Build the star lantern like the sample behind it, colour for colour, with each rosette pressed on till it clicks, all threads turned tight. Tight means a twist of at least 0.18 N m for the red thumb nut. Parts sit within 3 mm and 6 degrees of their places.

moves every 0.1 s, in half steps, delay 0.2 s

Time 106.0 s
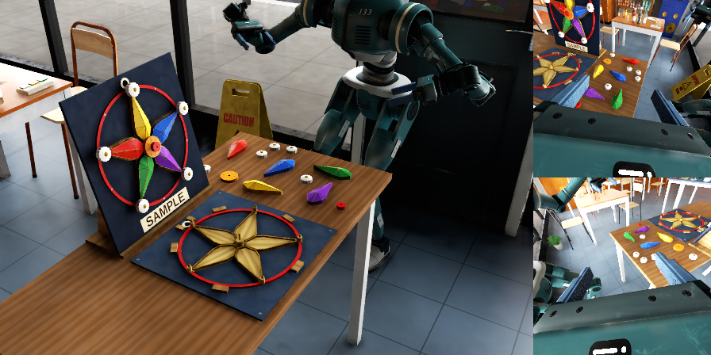C531 R491671760551536422420487442110e492698854 L587669640409535523529513595110e670685686

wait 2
B500502500
B500504499
B500506498
B501507498
B501508498
B501510497
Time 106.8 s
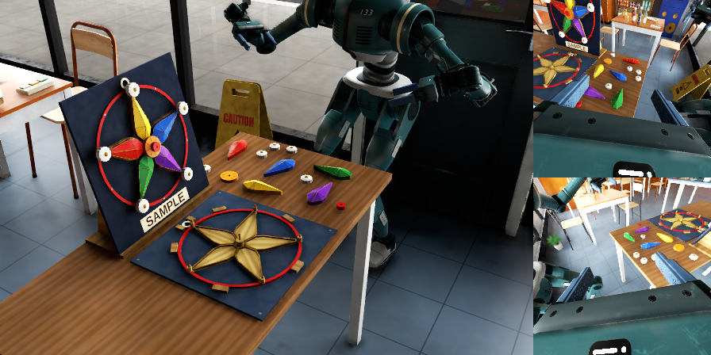C531 R492671759551536422420487442110e493698853 L588669639409535523529513595110e670685685

B500513497
B500515496
B501516496
B501517495
B501518495
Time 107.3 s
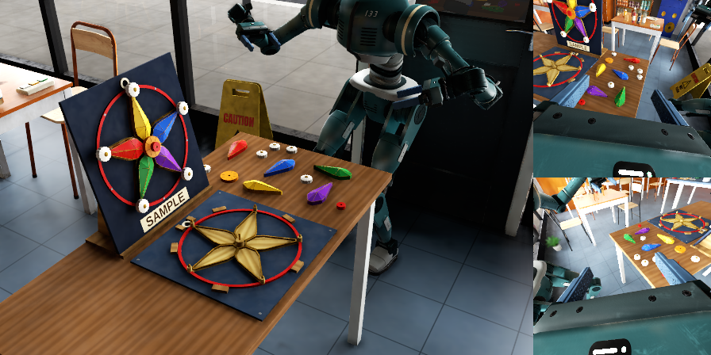C531 R496671756550536421419487443110e498698850 L590669634410535524530513594110e673685679

B501520495
B502522494
B502524494
B502526493
B501527493
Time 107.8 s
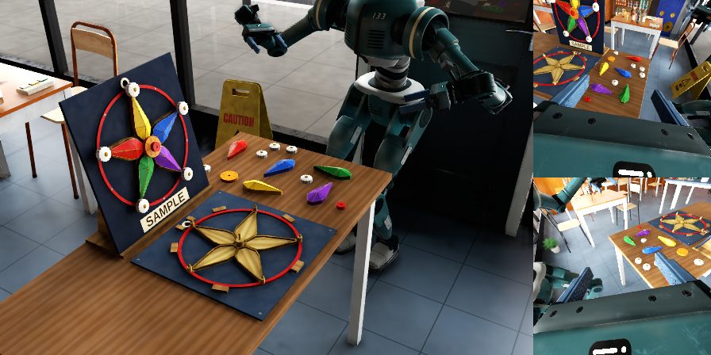C531 R502671749548536420418487445110e507698843 L594669625410535526532513594110e678685668

B501528492
B502529492
B502530492
B502531492
B502533492
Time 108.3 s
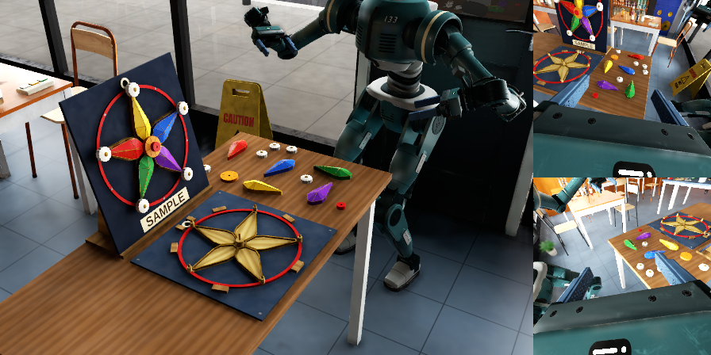C531 R511671740546536419416487447110e518698834 L599669614411535529535513593110e685685654

B502534491
B502535491
B502536490
B503537490
B503538490
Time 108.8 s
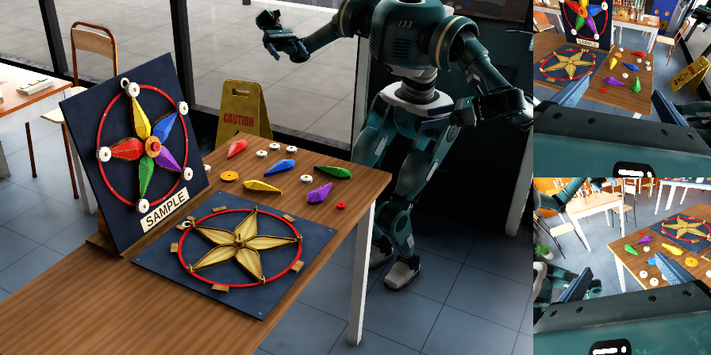C531 R520671730544536418415487449110e529698825 L605669602412535531538513592110e690685641

B503539490
B502540490
B502540489
B502540489
B503541489
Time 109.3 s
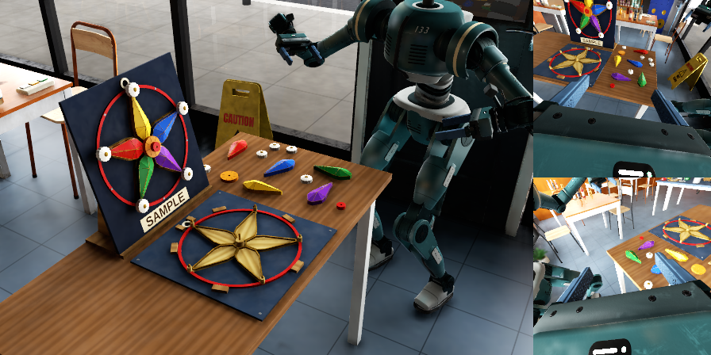C531 R531671718540536416413487452110e543698812 L611669586413535534541513590110e698685622

B503542489
B503542489
B503542489
B503542489
B503543489
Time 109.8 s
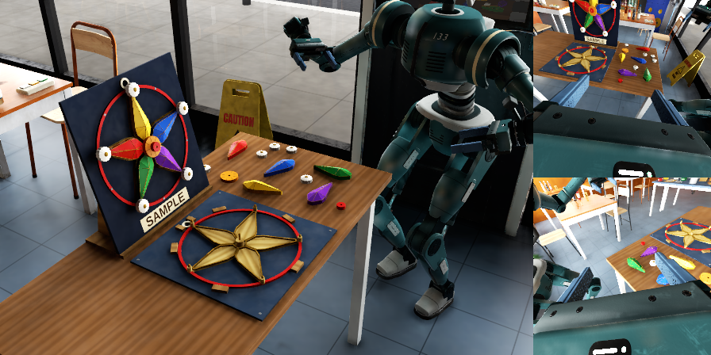C531 R543671702537536414411487456110e561698794 L617669567415535538545513588110e706685597

B502543489
B502542489
B503542488
B503542488
B503543489
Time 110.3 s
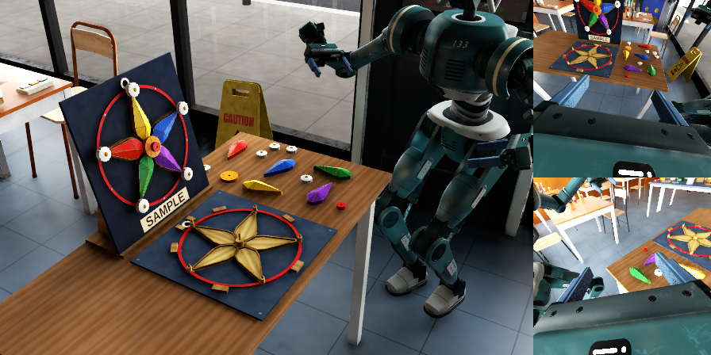C531 R553671689533536413409487460110e573698782 L622669551416535541548513587110e712685580

B503542489
B503541489
B502541489
B502540490
B502540490
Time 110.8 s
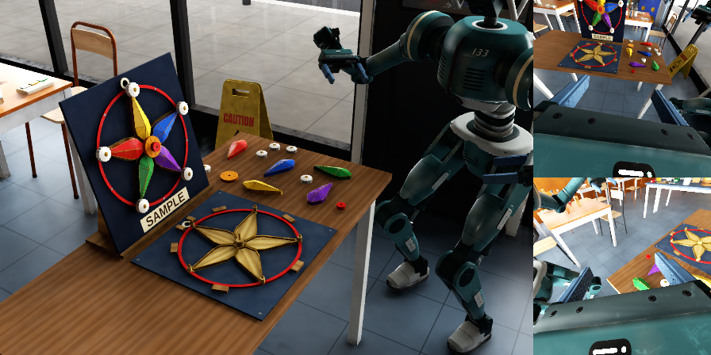C531 R564671672529536412408487464110e589698762 L626669531418535545552513584110e718685554

B503539490
B503539489
B503538490
B502536490
B502535491
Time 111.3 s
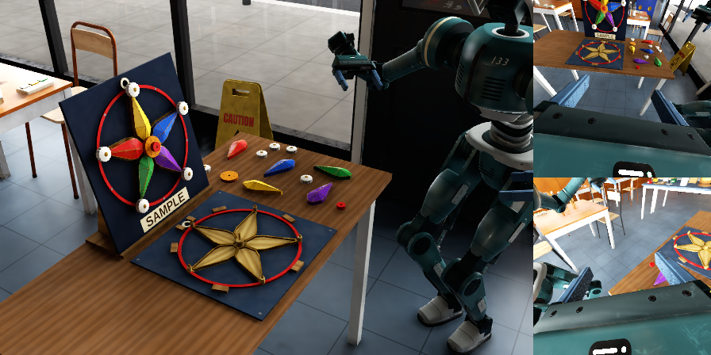C531 R572671659526536411407487467110e599698750 L630669516420535548555513583110e721685538

B502534491
B502534491
B502533491
B502531492
B502530492
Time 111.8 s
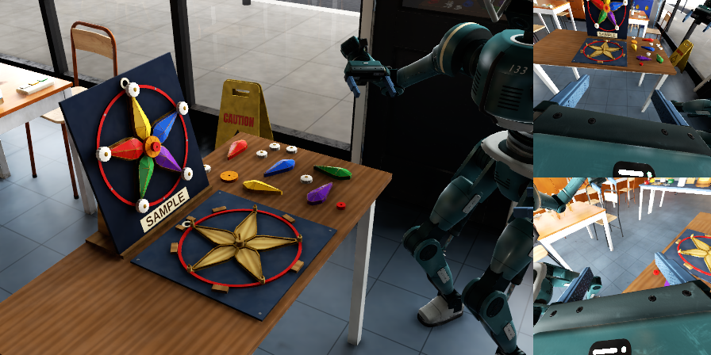C531 R579671646523536410405487470110e610698736 L632669501421535551558513581110e725685520

B502528492
B502527493
B501526493
B501525494
B501523494
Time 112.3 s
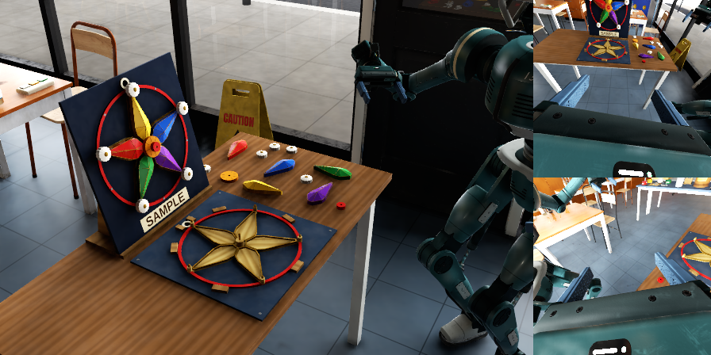C531 R585671635521536409405487473110e618698723 L634669489423535553560513579110e727685504

B502521494
B502520494
B501519495
B501517496
B501515496
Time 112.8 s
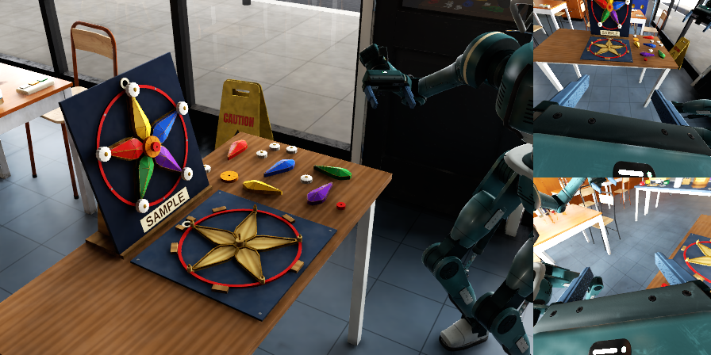C531 R589671626519536409404487475110e624698714 L635669479424535555562513578110e728685492

B501513497
B500511497
B500510497
B500508498
B501506499
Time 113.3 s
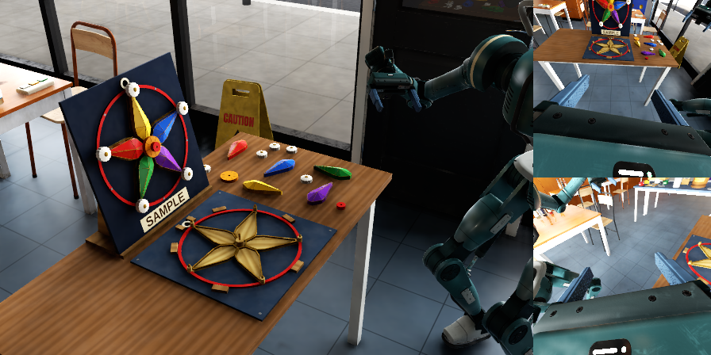C531 R592671621518536409404487476110e628698707 L636669473425535555563513577110e729685485

B501504499
B500503499
B500502499
B505502498
B513504495
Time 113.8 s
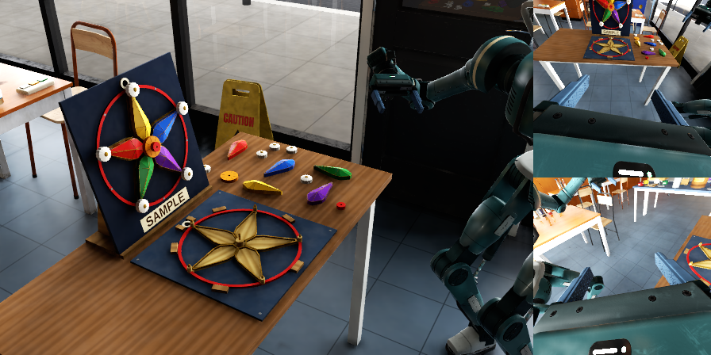C531 R593671619517536408404487477110e630698705 L636669471425535556563513577110e729685482

B522506491
B530509488
B539511485
B546513482
B552515479
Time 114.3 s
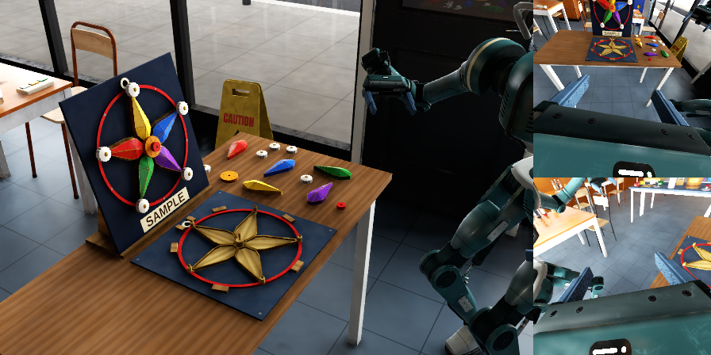C531 R585671616515536408403487479110e625698701 L624669467426535558565513575110e720685476

B558516477
B562517476
B566518474
B568519473
B570519473
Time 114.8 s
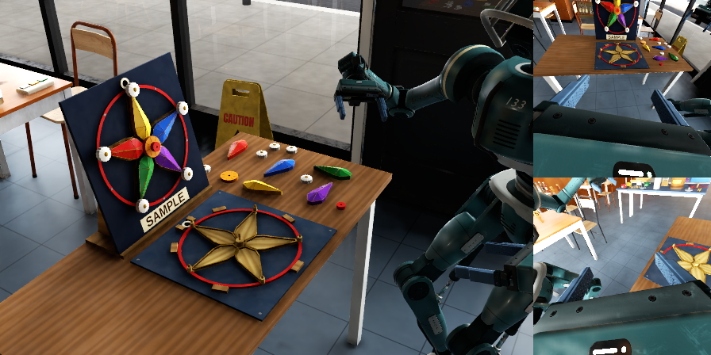C531 R561671607507536407402487487110e609698690 L588669455431535564571513569110e686685457

B570519473
B569519473
B566518473
B563517475
B559517476
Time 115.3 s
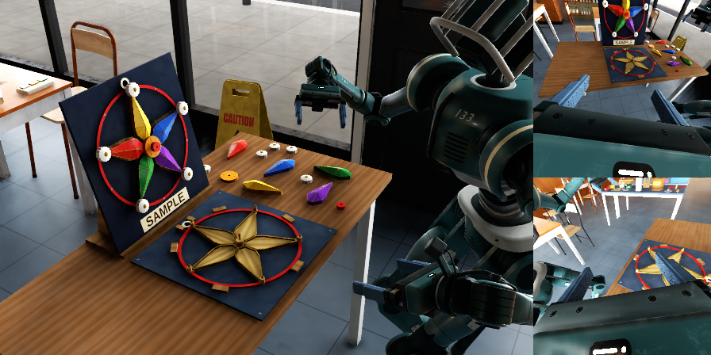C531 R531671599498536407401487497110e587698676 L542669445438535570578513562110e641685437

B554515479
B548513481
B540511484
B532510487
B524508490
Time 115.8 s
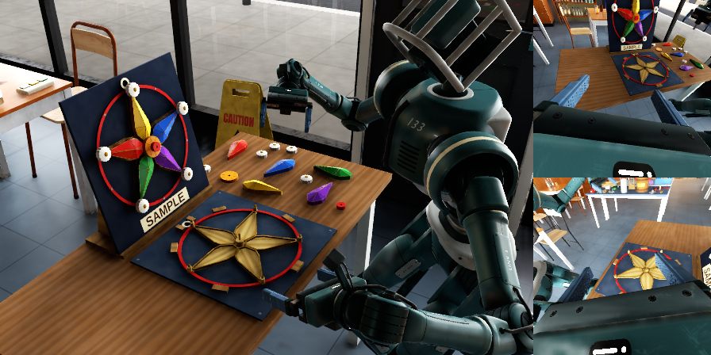C531 R507671595490536407401487505110e568698667 L506669441444535575582513555110e602685425

B516505494
hold
hold
hold
hold
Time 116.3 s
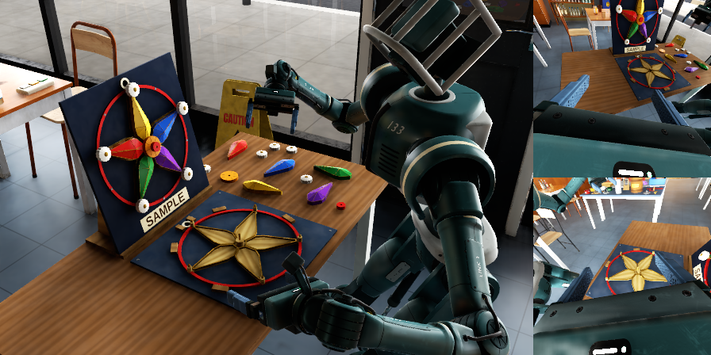C531 R499671594488536408401487507110e561698664 L494669440446535576584513553110e587685421

hold
hold
hold
R495508515
R491518533502500500500
R483532559511504502500
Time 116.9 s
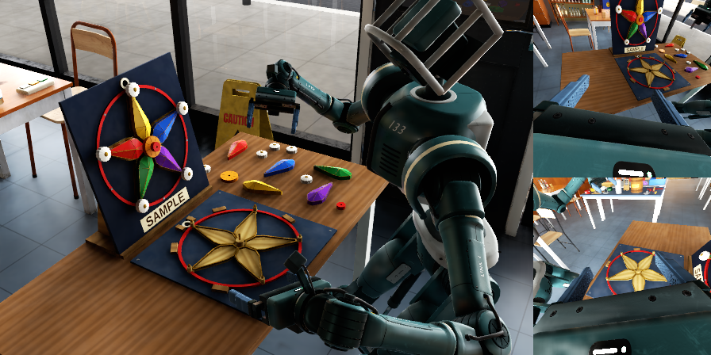C531 R499671594488536408401487507110e561698664 L495669440446535576584513553110e587685421

R475544581521506501460
R473554596529508500460
R470558603535510500462
R471558605536512498500
R471558607538512495500
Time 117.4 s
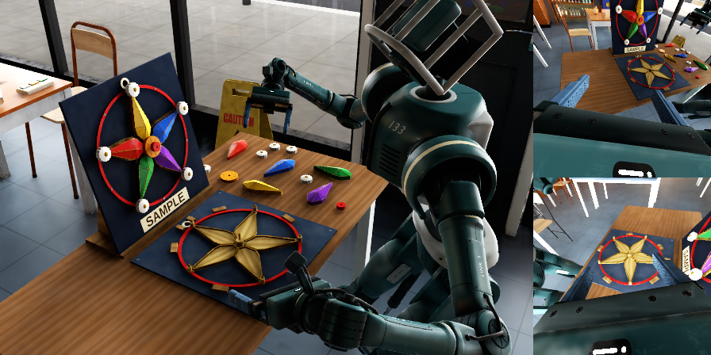C531 R494680610485547413402485509098e565695668 L495669440446535576584513553110e587685421

R471558607537512494500
R471558607537514492500
R473556607537514490500
R473556607537514490500e486466511
R473554607536514488500e479472507
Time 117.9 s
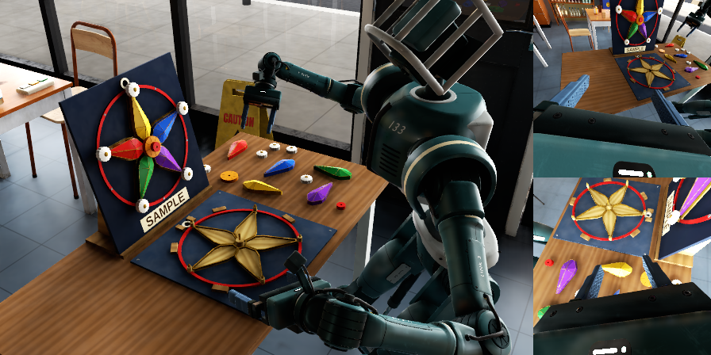C531 R486695638479573435402485515069e567685674 L495669440446535576584513553110e587685421

R475554606536516486500e472474504
R474552604533516484500e465482498
R474552604533516482500e455490490
R476552600530516481500e447500481
R477552599530518481500
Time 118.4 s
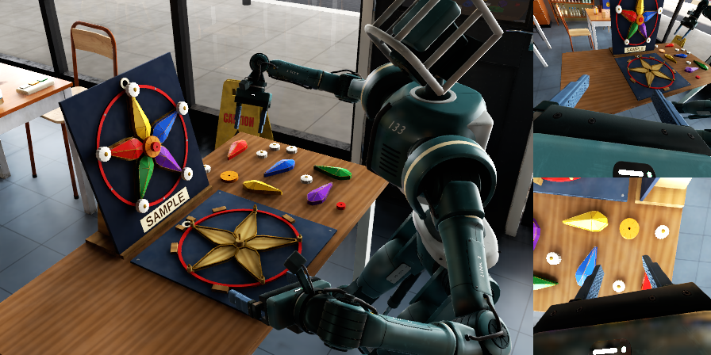C531 R479709666482592464403491524069e561677676 L495669440446535576584513553110e587685421

R476558594527516482500
R478562585523514484500
R484558555514508491500
R491546523
R493530506
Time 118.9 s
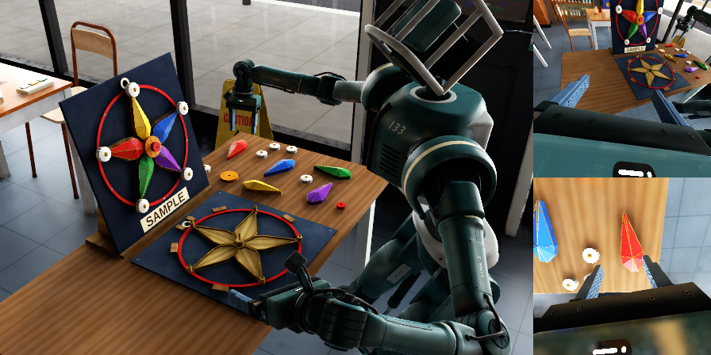C531 R474724692495599489407500537069e545677669 L495669440446535576584513553110e587685421

R496516499502500502500
hold
R500502498
R500502500
hold
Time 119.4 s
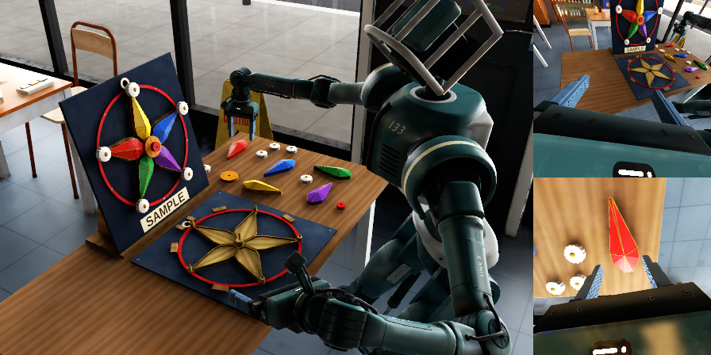C531 R472731695496600492408500538069e542678667 L495669440446535576584513553110e587685421

hold
hold
R493504497
R489510496500498500500
R488522494
R491532496498498500493
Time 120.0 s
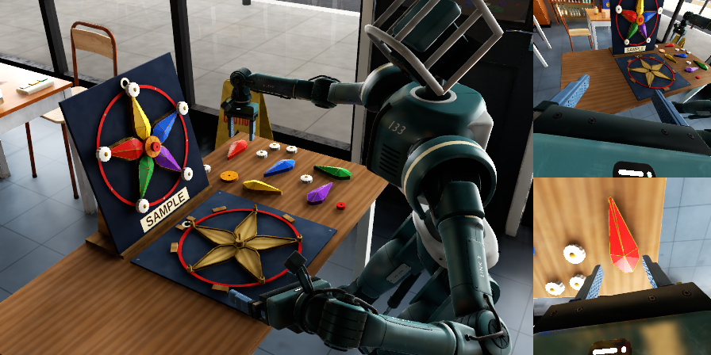C531 R472731695496600492408500538069e542678666 L495669440446535576584513553110e587685421

R495530497498498500500
R498520498
R500512498
R500508498
R500504500
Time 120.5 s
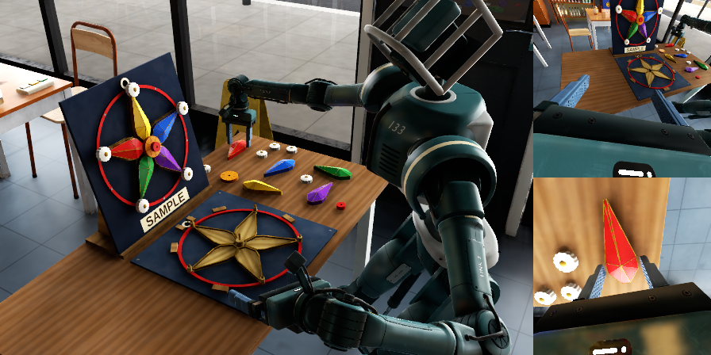C531 R470737694496600491407500537062e539679664 L495669440446535576584513553110e587685421

hold
R500500500500500500487
hold
hold
hold
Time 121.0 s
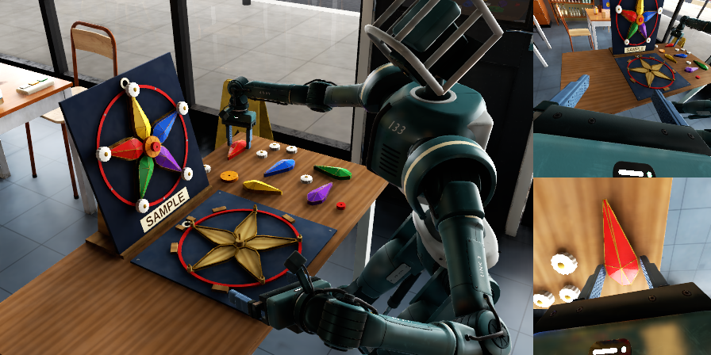C531 R470739693496600491407500537062e538679663 L495669440446535576584513553110e587685421

hold
hold
R500482500
R500464498
R504438483
R510426461
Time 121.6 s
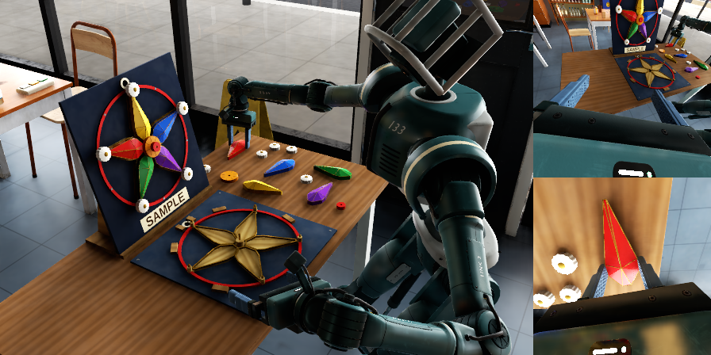C531 R470738693496600491407500537052e539679664 L495669440446535576584513553110e587685421

R519442430e547510524
R525470404
R528490389
R526496388
R519500385
